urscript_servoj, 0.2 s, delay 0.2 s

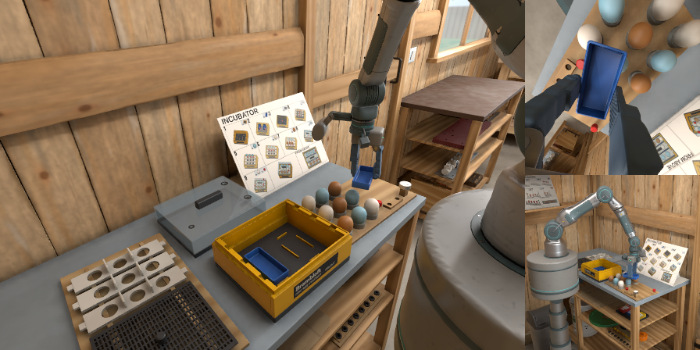R joints 12 52 103 0 25 37, 560 -116 950, 0 0 -100, 75 66 0, 49. Torso joints 375. Base. Camera -115 449 1420, 82 -30 -49, -37 -93 -5
servoj([0.2148, 0.9006, 1.8005, -0.0042, 0.4348, 0.6435])
rq_move(117)
set_torso([0.375])
set_base([0.000, 0.000, 0.0000])

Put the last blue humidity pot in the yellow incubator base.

servoj([0.0754, 0.8278, 1.9629, 0.0165, 0.3493, 0.4473])
rq_move(133)
